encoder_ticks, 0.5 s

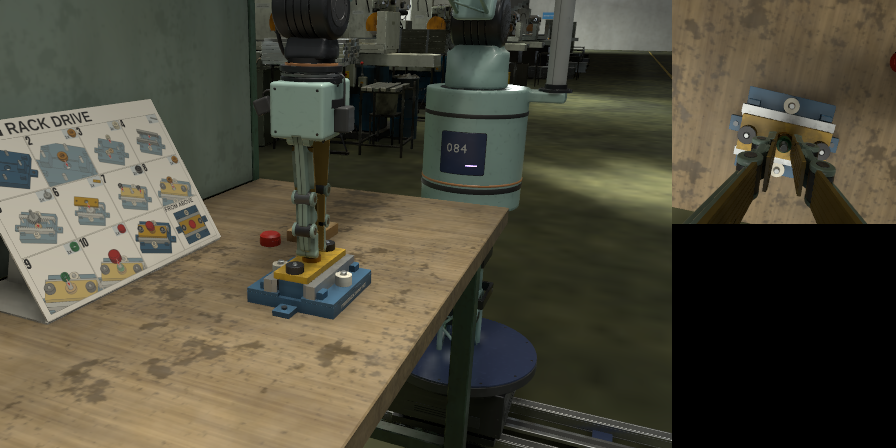R joints 1 62 67 0 51 83, 1020 -25 89, 0 0 -100, -100 -9 0, 21. Torso joints 235. Base. Camera 1849 387 401, -87 -39 -30, -41 91 1
2064,2755,2807,2048,2630,2995,21,235,0,0,2048

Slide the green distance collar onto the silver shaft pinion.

2064,2756,2807,2048,2628,2995,32,235,0,0,2048
